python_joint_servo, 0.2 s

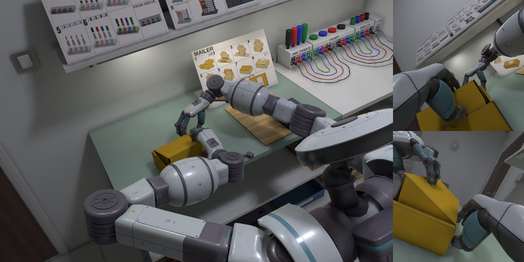R joints 112 10 -64 40 126 -79 -69, 900 103 857, -22 42 -88, -3 90 44, 40, tips 21 28 153, 30 88 154, 6 89 154. L joints 132 49 -109 136 3 -90 103, 732 123 931, 68 6 -73, -72 -7 -69, 47, tips 21 -25 153, 30 -92 155, 6 -92 155. Torso joints 283. Base. Camera -228 524 1879, 71 -29 -64, -46 -88 -11
right.servo_j([1.950, 0.170, -1.123, 0.705, 2.196, -1.383, -1.199])
right.gripper.move(0.040)
right.move_thumb(0.021, 0.028, 0.153)
right.move_index(0.030, 0.088, 0.154)
right.move_middle(0.006, 0.089, 0.154)
left.servo_j([2.310, 0.854, -1.902, 2.373, 0.044, -1.572, 1.806])
left.gripper.move(0.047)
left.move_thumb(0.021, -0.025, 0.153)
left.move_index(0.030, -0.092, 0.155)
left.move_middle(0.006, -0.092, 0.155)
torso.move(0.283)
base.move(0.000, 0.000, 0.000)

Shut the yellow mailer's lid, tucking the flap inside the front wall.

right.servo_j([1.951, 0.170, -1.123, 0.706, 2.196, -1.383, -1.199])
right.move_index(0.030, 0.087, 0.154)
left.servo_j([2.339, 0.862, -1.858, 2.377, 0.227, -1.541, 1.763])
left.gripper.move(0.044)
left.move_thumb(0.021, -0.026, 0.153)
left.move_index(0.030, -0.091, 0.154)
left.move_middle(0.006, -0.090, 0.154)
